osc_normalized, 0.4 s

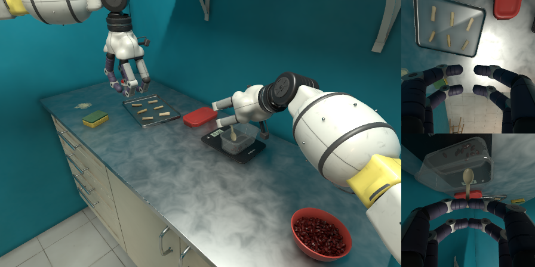R 900 88 138, 28 76 -59, -94 34 0, 0, tips 30 -14 210, 29 12 210, -29 11 210, -29 -11 210. L 713 443 169, 0 0 -100, -6 -100 0, 25, tips 29 26 211, 29 -25 210, -29 -25 210, -29 25 210. Camera 223 -358 577, 63 54 -55, 66 -75 3

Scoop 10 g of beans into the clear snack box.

[-0.051, -0.083, 0.240, -0.045, 0.008, 0.003, 1.00, 0.000, 0.000, 0.000, 0.000, 0.000, 0.000, 0.000, 0.000, 0.000, 0.000, 0.000, 0.000, -0.001, 0.002, 0.000, 0.000, 0.000, 0.000, 0.75, 0.000, 0.000, 0.000, 0.000, 0.000, 0.000, 0.000, 0.000, 0.000, 0.000, 0.000, 0.000]
